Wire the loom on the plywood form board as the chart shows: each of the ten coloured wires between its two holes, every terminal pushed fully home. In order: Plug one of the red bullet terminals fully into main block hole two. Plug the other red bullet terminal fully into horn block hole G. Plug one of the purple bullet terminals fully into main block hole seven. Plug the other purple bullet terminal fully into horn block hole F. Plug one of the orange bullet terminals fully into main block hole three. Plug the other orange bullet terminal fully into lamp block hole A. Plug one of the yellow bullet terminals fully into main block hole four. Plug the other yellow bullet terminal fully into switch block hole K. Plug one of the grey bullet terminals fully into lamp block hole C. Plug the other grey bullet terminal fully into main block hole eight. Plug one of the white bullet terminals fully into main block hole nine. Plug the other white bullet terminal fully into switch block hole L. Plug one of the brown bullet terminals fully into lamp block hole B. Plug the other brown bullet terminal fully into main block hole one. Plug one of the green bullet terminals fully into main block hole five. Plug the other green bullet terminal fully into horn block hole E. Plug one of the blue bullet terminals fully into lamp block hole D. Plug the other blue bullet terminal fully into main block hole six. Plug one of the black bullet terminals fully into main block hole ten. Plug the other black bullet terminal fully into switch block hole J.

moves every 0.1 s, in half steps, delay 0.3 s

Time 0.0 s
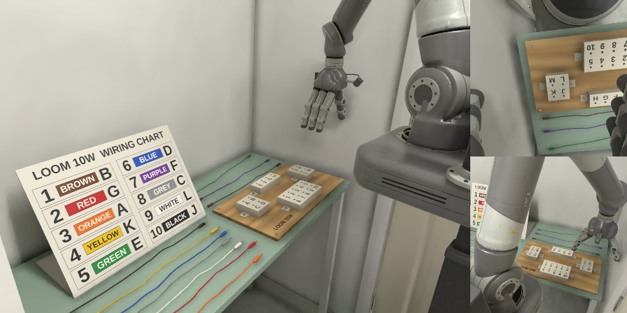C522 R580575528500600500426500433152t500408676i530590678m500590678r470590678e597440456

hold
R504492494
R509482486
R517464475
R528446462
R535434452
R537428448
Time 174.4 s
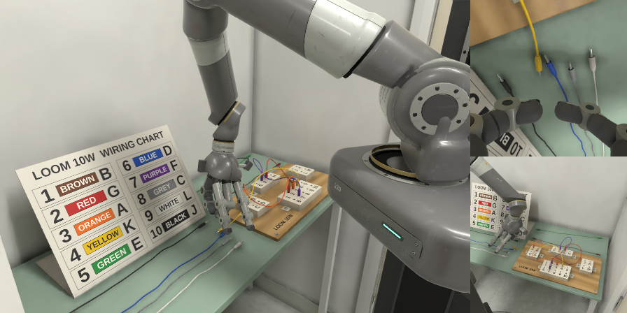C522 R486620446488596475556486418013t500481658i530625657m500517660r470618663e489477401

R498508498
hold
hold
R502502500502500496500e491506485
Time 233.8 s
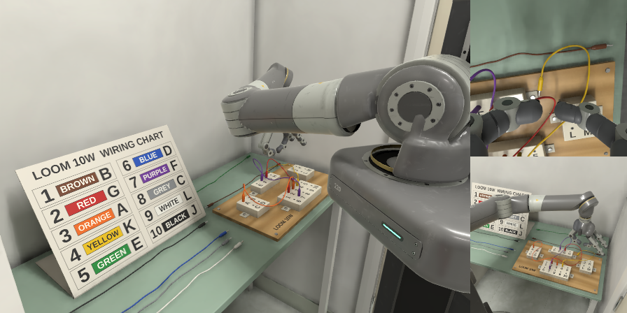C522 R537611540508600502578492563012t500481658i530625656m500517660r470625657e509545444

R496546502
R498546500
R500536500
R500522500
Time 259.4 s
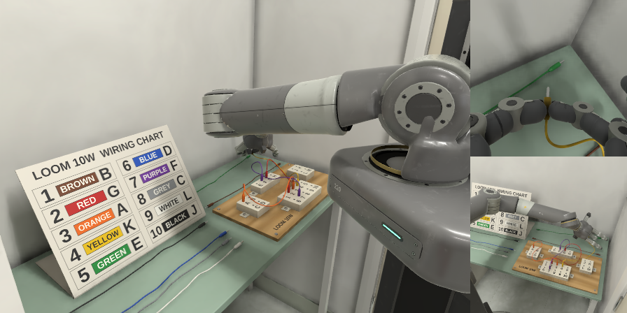C522 R518620565490574567595488528001t500485658i530594676m500510661r470595676e494543429

R505484482480532499500t500508496m500487493
R507486482480532501500t500509495m500485491
R509486482482534501500t500510494m500484490
R509484482482534501500t500511493m500482488
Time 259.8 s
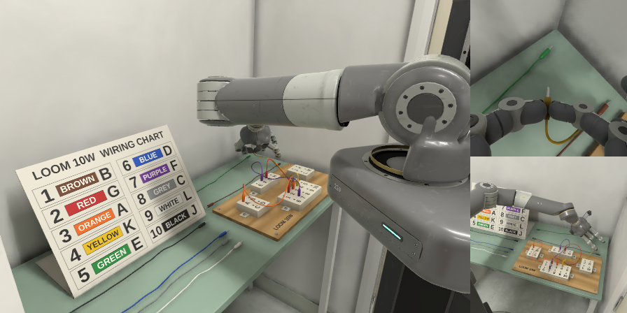C522 R519617560504581558599490508001t500486658i530595676m500510661r470595676e492535428

R509486482482534501500i500499500
R511486483482534503500
R511486483482532505500
R511488483482532507500
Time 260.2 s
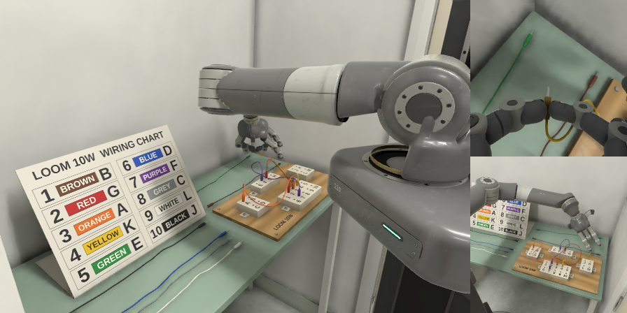C522 R522615556516588544598490483001t500486658i530595676m500510661r470595676e494531431

R511490483481532509500
R513488483483532509500
R515488483483532509500
R513490483483532511500
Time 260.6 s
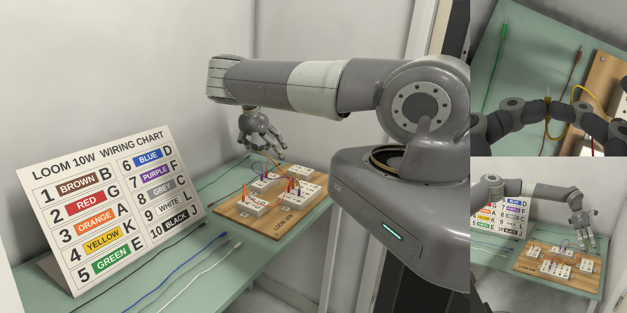C522 R524612552520594527592491461001t500486658i530594676m500510661r470595676e499526437

R515492485485532513500
R517490487485532513500
R519490485485532513500
R519492485487532515500
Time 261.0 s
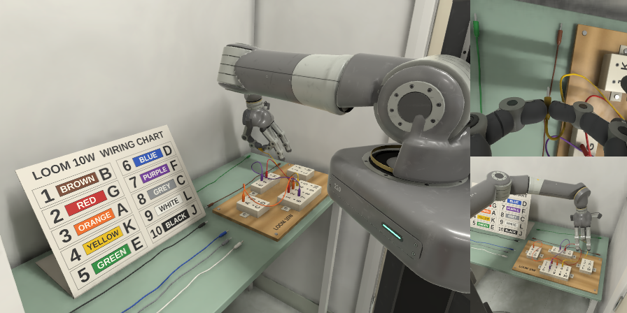C522 R527610548518598511580493440001t500486658i530594676m500510661r470595676e506521444

R519494487489532515500
R519494489489532515500
R519494489489530515500
R521496489491530518500
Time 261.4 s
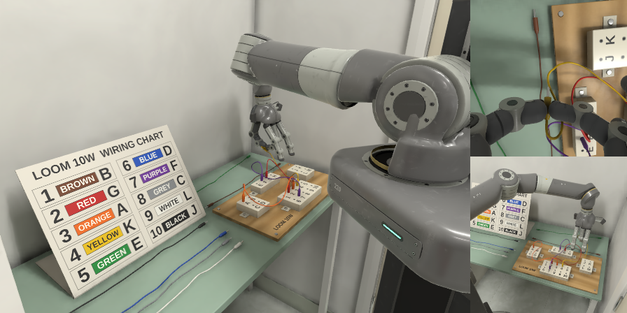C522 R531608544508600499563494423001t500486658i530594676m500510661r470595676e514517450

R523494489493532518500
R525496489493532518500
R523498491493532518500
R522498493495532518500
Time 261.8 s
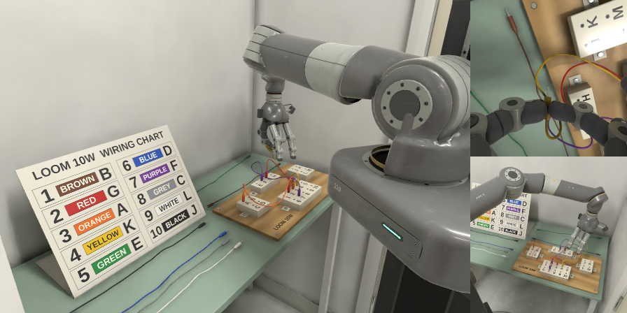C522 R535607542495600492544495410001t500486658i530594676m500510661r470595676e521512454

R522500493497530518500t500510494m500484490e522486507
R522500493499530520500t500511493m500482488e522488509
R524500493499532520500
R524500495499532518500t500509494m500484490
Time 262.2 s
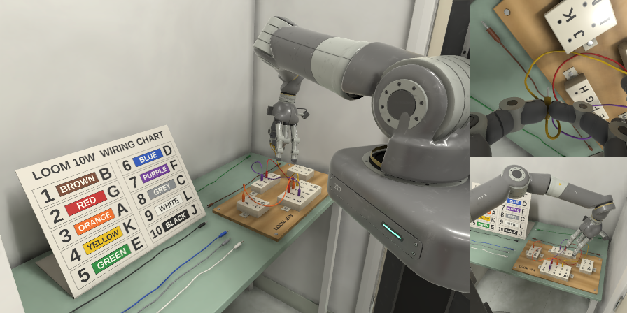C522 R540607540479597491522496402001t500486658i530594676m500510661r470595676e527509457

R524502497501532518500t500510494m500483489
R524504497501530518500t500511493m500482488
R524504497503530518500
R524502497505530518500t500509494m500484490
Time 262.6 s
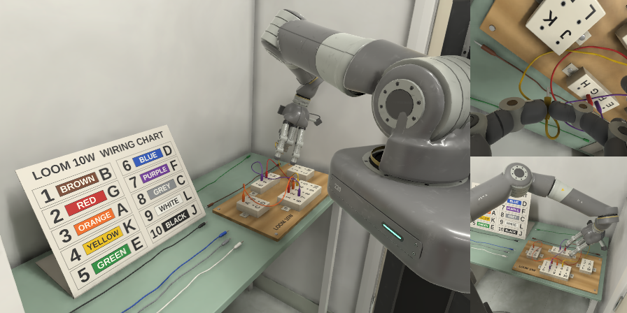C522 R545607540464593498498497400001t500486658i530594676m500510661r470595676e531505458

R524504497505530516500t500508495m500486491r500499501
R524506499505532516500t500505497i500499500m500491495r500498501
R524506501507532516500m500490494r500499501
R522506499509530517500i500501500
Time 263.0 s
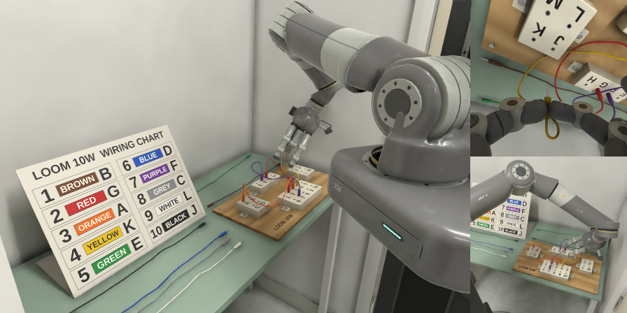C522 R550608540453587510475498403001t500486658i530594676m500510661r470595676e536501459

R522508501509530517500i500501500m500491495
R522508501511530515500
R520510501511530515500r500500499
R520510501511532515500r500501499
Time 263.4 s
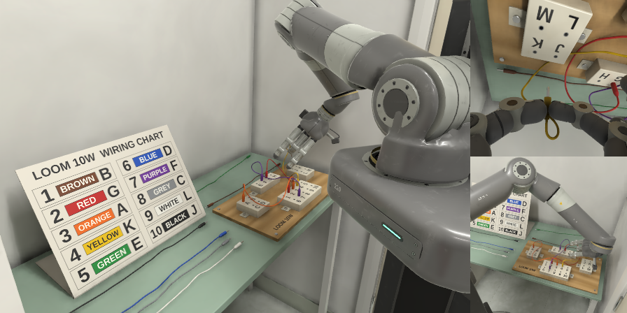C522 R555609540446580528453499412001t500486658i530595676m500510661r470594677e539498460

R520512503513532513500
R516514503513528511500
R508510500508518506500
hold
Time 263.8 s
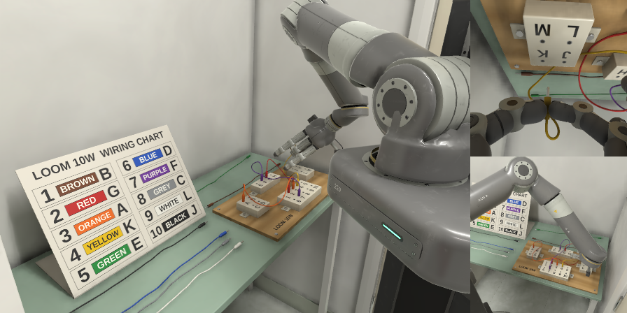C522 R559612541447570547433500426001t500486658i530594676m500510661r470594676e542496460

hold
hold
R502512500
R502524500500500502500
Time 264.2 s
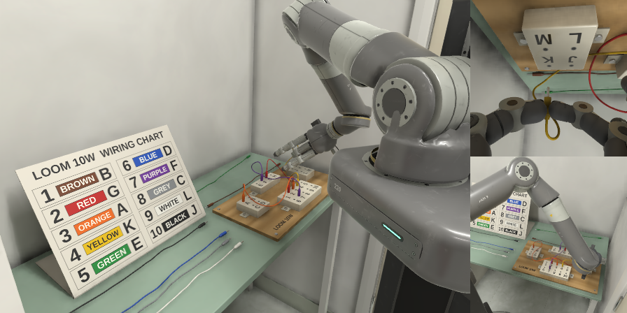C522 R560613542449567554427500431001t500486658i530594676m500510661r470594676e542496460

R502528500e504526508
R500526500498500502500
R498520498
R500514498
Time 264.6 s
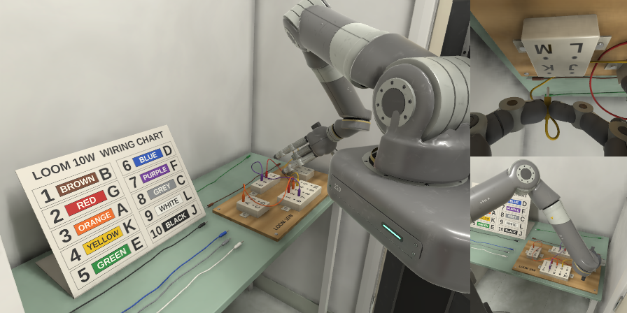C522 R561617542449567554427499431001t500486658i530594676m500510661r470594676e543500461

R500508500
R500504500
R500504500
R500504500
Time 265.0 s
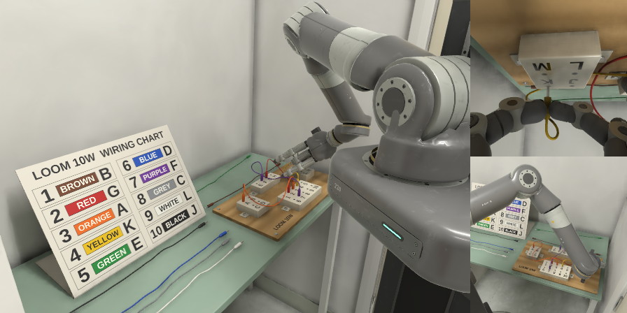C522 R561621542448567553427498431001t500486658i530594676m500510661r470594676e543502462

hold
hold
R500502500t500508495i500503499m500486491r500503499
R500504500t500511493m500481487
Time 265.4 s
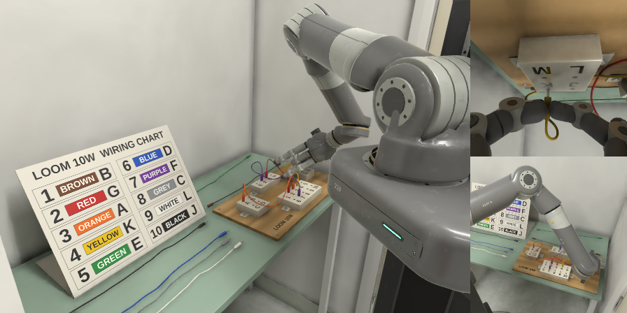C522 R560621542448567553427498431001t500486658i530594676m500510661r470594676e544503462

R498506500t500513492i500501499m500479486r500501500
R498508498t500515491i500499500m500475483
R498508498t500518488m500472479r500498501
R500510500t500520487i500499501m500469476
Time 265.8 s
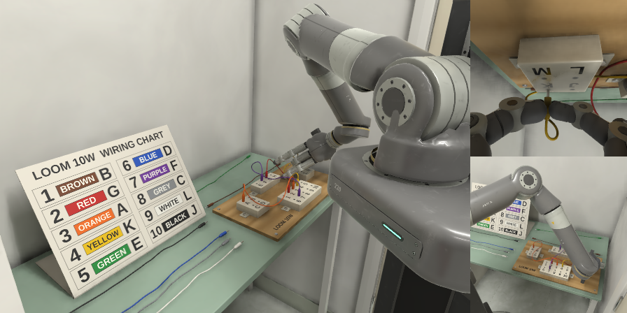C522 R560621542448567553427499431001t500486658i530597676m500510661r470597675e544503462

R498510500t500522484m500466472
R498508500t500524482m500463468
R498508498
R498510498r500499500
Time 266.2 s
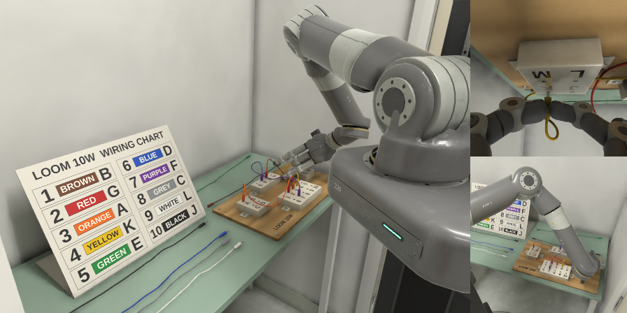C522 R560622542448567553427499431001t500486658i530596676m500510661r470595676e544504462

R498512500i500499500
R498514500
R498514498
R498516498
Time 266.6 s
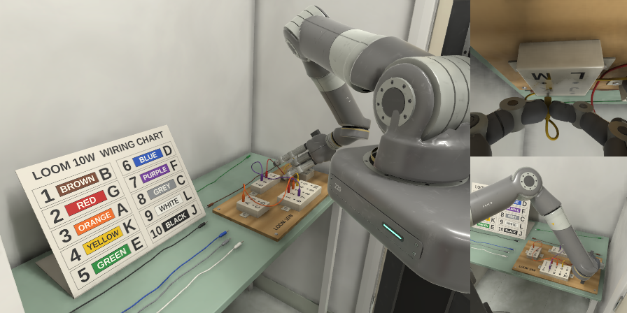C522 R560623542448567553428499431001t500486658i530596676m500511661r470594676e544504463

R498518498
R498518498
hold
hold
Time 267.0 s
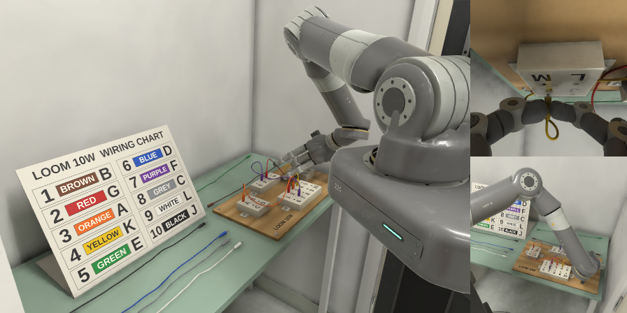C522 R560623542448567554427499431001t500486658i530595676m500511661r470594676e544505463

R500510500t500522485i500503499m500466472r500503499
R500502500t500512492i500514493m500480485r500514493
R500500500t500499498i500524486m500499496r500519489
Rt500494500i500520488m500506499r500521487
R496496502t500493500i500524485m500507499r500518487
R492490502t500494501i500526481m500506499r500512491
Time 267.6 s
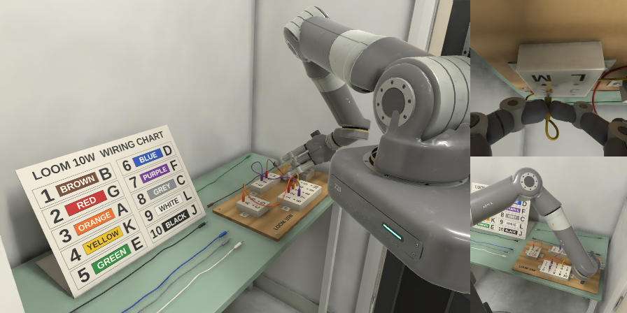C522 R560623542448567553427499431001t500486658i530596676m500511661r470602673e544504462

R494486506i500512491m500503500r500507494
R494488506t500499500i500505495
R496492504i500505496m500499500
Ri500505496m500499500
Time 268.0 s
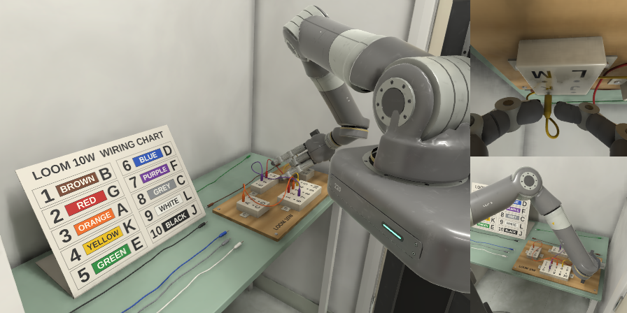C522 R560622543448567553427499431014t500481658i530617663m500518660r470622659e543503462

hold
hold
Rt500505500m500496500
hold
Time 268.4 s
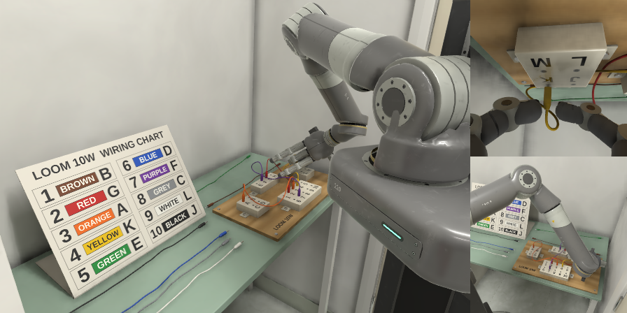C522 R559620543448567553427498431014t500480658i530624657m500517660r470624657e543503462

Rm500496500
Rt500504500m500496500
Rt500503500m500496500
Rt500504500m500496500
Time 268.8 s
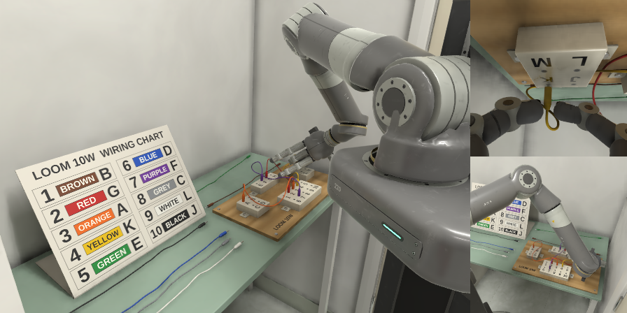C522 R559620543448567553427498431007t500484658i530623658m500514660r470624657e543503462

Rt500499500m500499500
Rt500506496i500499500m500489494r500497503
Rt500513492i500496503m500478486r500493506
Rt500518488i500493506m500472479r500493506
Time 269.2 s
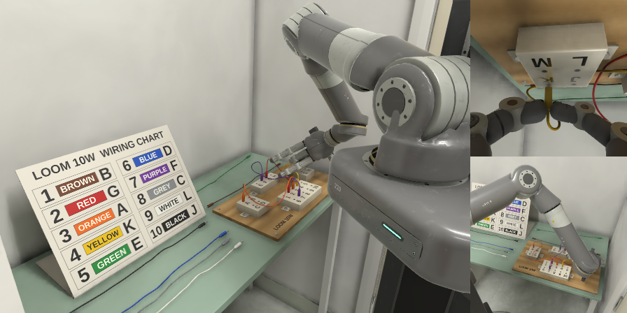C522 R559620543448567553427499431002t500486658i530623658m500511660r470624657e543503462

R498502500i500493505r500492506
R498506502t500519487i500494504m500471478r500492506
R498510502i500495504r500492506
R498514502i500492505m500471479r500492505
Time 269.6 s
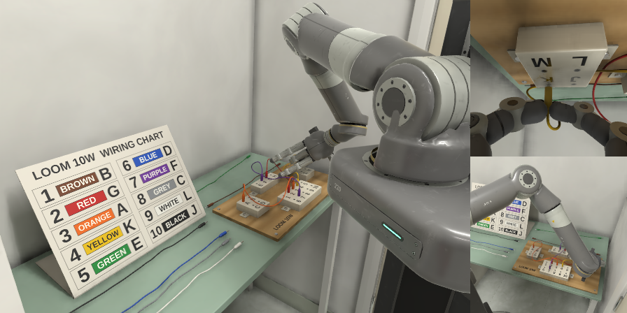C522 R559620543448567553427499431001t500486658i530615665m500511660r470618662e543503462

R498518502i500492505r500492505
R496520502r500492505
R496524502i500492505r500492505
R496526500r500493504
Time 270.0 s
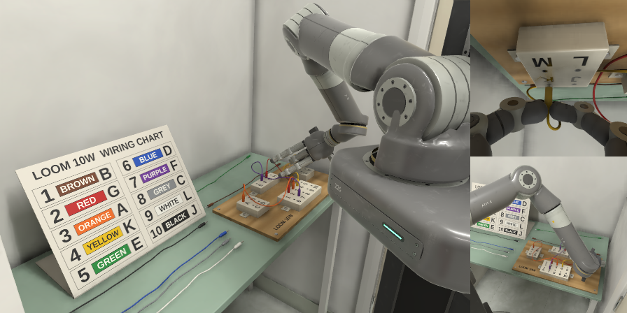C522 R559620544448567553428498431001t500487658i530612667m500511660r470609669e543503462

R496524500
hold
hold
R498510500t500516489i500494504m500474481r500501499
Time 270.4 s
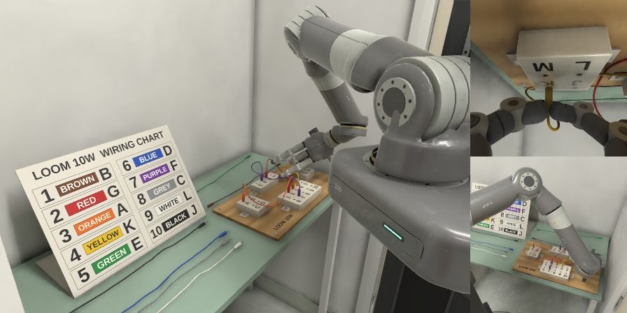C522 R559622544447567552429497430000t500487657i530613666m500511660r470600674e544505463

R500502500t500508495i500501499m500486491r500512493
Rt500498499i500505496m500501498r500516490
R502496500502504498500t500494500i500505496m500507500r500516490
R512472499500500496500t500493500i500509493m500507500r500515489
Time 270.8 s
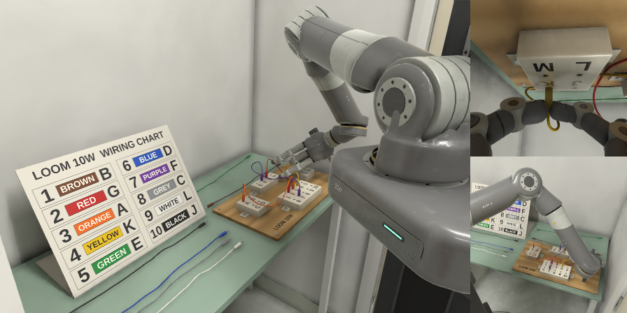C522 R559622544447567551429498430000t500487657i530613666m500510660r470599675e544504462

R522442497496496494500t500494501i500510492m500507501r500512490
R523422487490488491500t500497501i500507494m500502501r500508493
R518416473485478487500t500499500
R504420458481474483500m500499500e473448474
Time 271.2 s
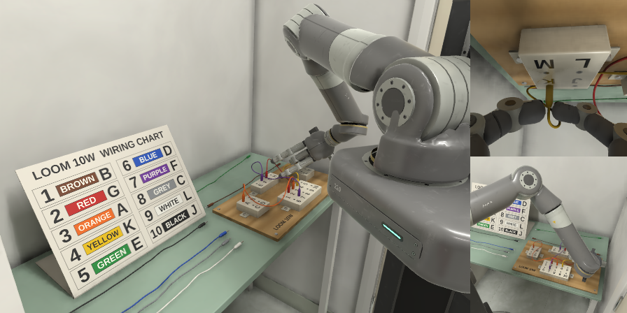C522 R561618544448569551429499430011t500482657i530620661m500516660r470619662e544499461

R491428447481474481500t500501500
R476438436483474479500
R468448430483474479500
R460460426485474479500i500499501
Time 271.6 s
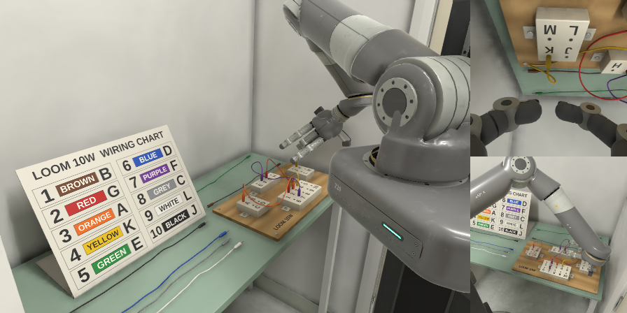C522 R563600536449579535441498420014t500480657i530625656m500517660r470625657e538487455

R456470425485474479500
R450476423485474477500
R448482423487474477500
R446488423487474475500e420494433
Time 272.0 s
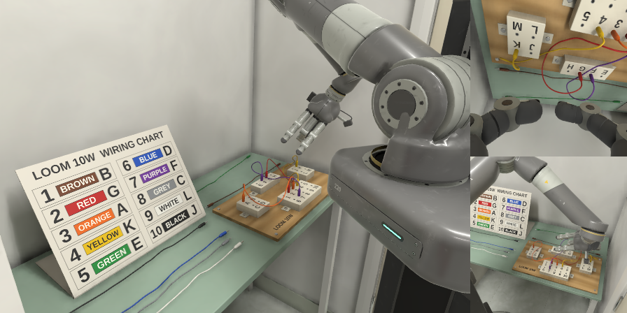C522 R556590521458589518456497410013t500481658i530625657m500517660r470625657e525478445

R446492423489474475500e418502429
R444498423489472475500e420506423
R442500423491472475500
R442504425493474476500
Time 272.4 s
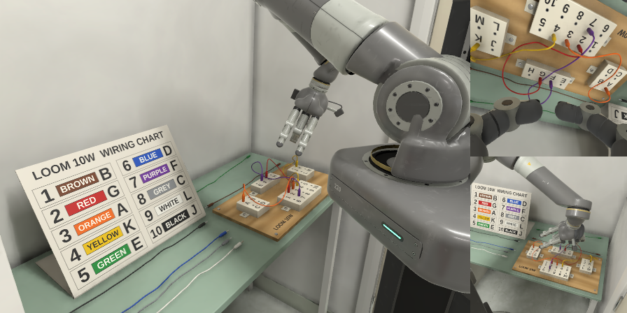C522 R546586504472596504473496404013t500481658i530624657m500517660r470625657e508476430

R442506427493474476500
R442508427496474474500
R442512427497474474500
R442514427497474474500e446536393
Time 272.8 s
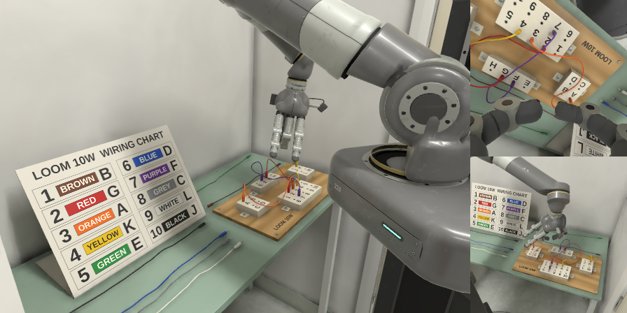C522 R534586487490599495492495400013t500481658i530624657m500517660r470625657e493477410

R444516431499474474500e452540391
R442520431499474476500e461540386
R442524431501474476500
R444526431503474474500
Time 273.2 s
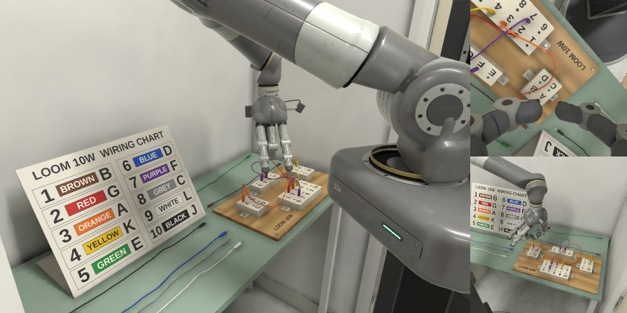C522 R522589471511599494511493401013t500481658i530624657m500517660r470625657e481484386

R444528431503474476500
R444532433503474476500
R446536435505474476500
R446542437507474476500
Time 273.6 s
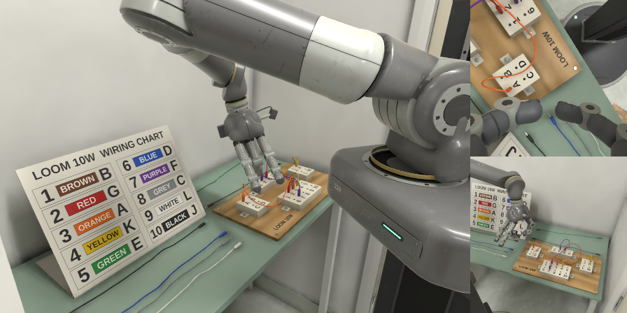C522 R510594455530595501529492405013t500481658i530624657m500517660r470625657e477494361

R447546439509472478500
R451552443509472478500
R455560447511474479500
R462564458513474479500
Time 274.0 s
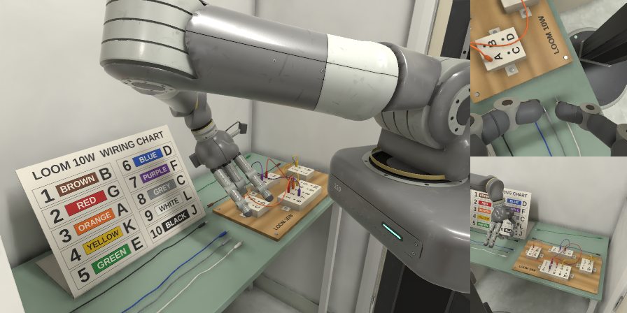C522 R499602441545588513546490412013t500481658i530624657m500517660r470625657e479506338

R474564468513474481500
R485556481509480484500e522574459
R492546492507486490500
R498526498502492496500
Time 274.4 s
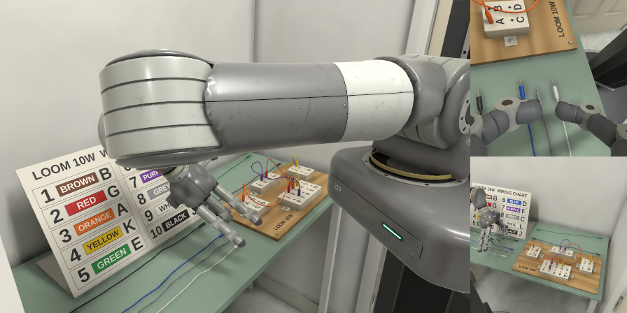C522 R490615431555578532561489422013t500481658i530624657m500517660r470625657e484523323

R500508500
R500500500
hold
R500502500
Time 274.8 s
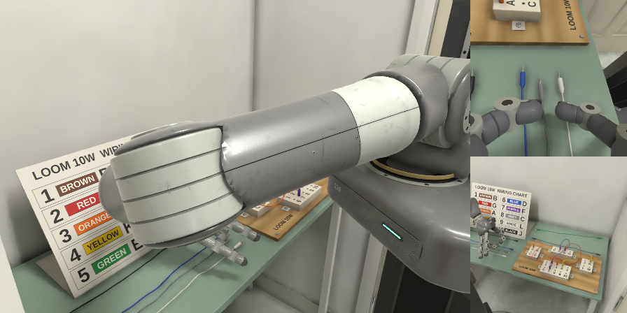C522 R488623430556572540567488427013t500481658i530624657m500517660r470625657e486531320

R506508506
R511514511
R517526519500498500500
R521536523
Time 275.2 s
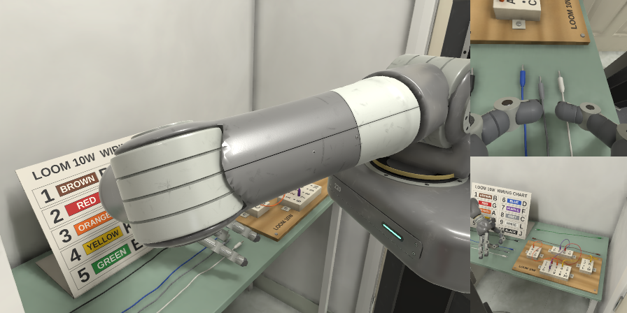C522 R489624430556573540568488427013t500481658i530624657m500517660r470625657e486532321

R519536521502498500500
R515532515
R508524506
R502516502
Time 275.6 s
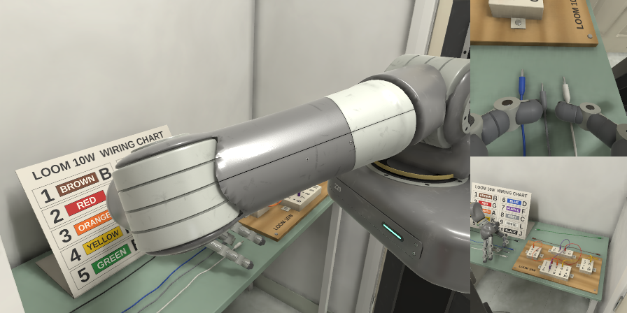C522 R493631435556572541568488428013t500481658i530624657m500517660r470625657e485537323

R500508500
R500506500
Rt500499501
hold
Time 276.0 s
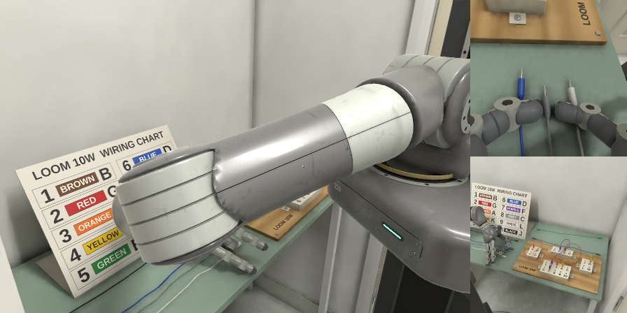C522 R494634436555572541569488428013t500481657i530624657m500517660r470625657e485539324

hold
Rt500503501m500495500
hold
Rt500504501m500495500
Rm500495500
Rt500503501m500495500
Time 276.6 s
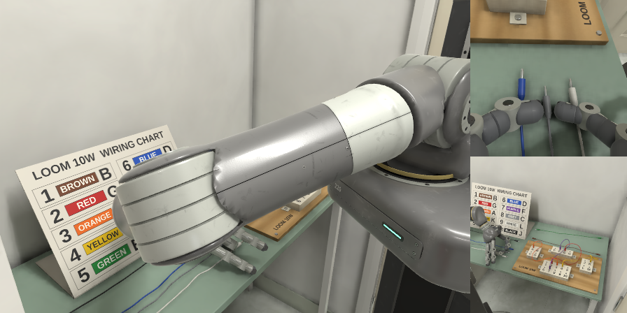C522 R493634436555572541569489428008t500483657i530624657m500514660r470625656e485539324

Rt500503501m500495500
Rt500501500m500497499r500499501
Rt500504498i500495504m500491495r500494505
Rt500508495i500493506m500486491r500493506
